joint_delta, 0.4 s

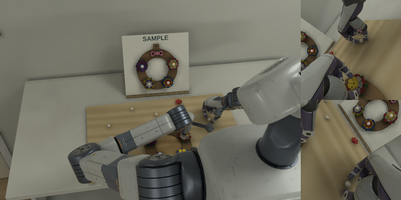R joints 75 40 -106 101 -139 41 -124, 554 -100 24, 0 0 -100, 87 50 0, 12, tips 15 27 124, 15 66 125, 6 43 71, -10 40 64, -21 39 57. L joints 44 33 -70 117 26 -73 48, 467 32 53, 0 0 -100, -88 48 0, 13, tips 15 -28 124, 15 -68 125, 7 -43 70, -10 -41 63, -21 -40 57. Torso joints 768. Base. Camera -257 317 1006, 69 -13 -71, -16 -99 3

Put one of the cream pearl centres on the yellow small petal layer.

R500499500499501500499494t500504501i500496500m500500502r500500502l500500502 L500500500499501500499501t500502500i500499500m500500500r500500500l500501500 B500500500
